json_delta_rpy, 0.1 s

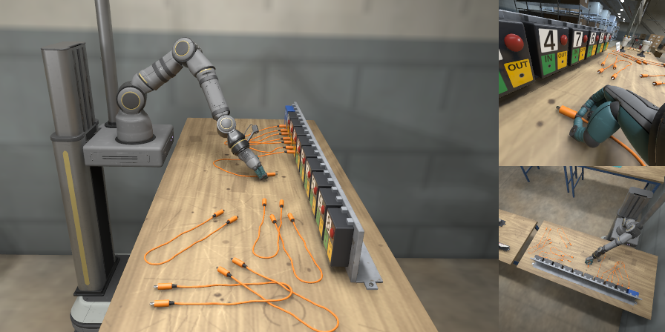R 545 -243 859, 56 13 -82, 18 -98 -3, 0, tips 15 28 91, 16 44 92, 5 36 63. Base. Camera 447 -1447 1422, 3 92 -40, 100 -2 3

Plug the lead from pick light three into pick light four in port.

{"arm": {"thumb": {"thumb_x": 0.0, "thumb_y": 3.3, "thumb_z": -0.8}, "index": {"index_x": 1.0, "index_y": -3.5, "index_z": -0.7}, "middle": {"middle_x": -0.2, "middle_y": -0.5, "middle_z": -2.7}}}
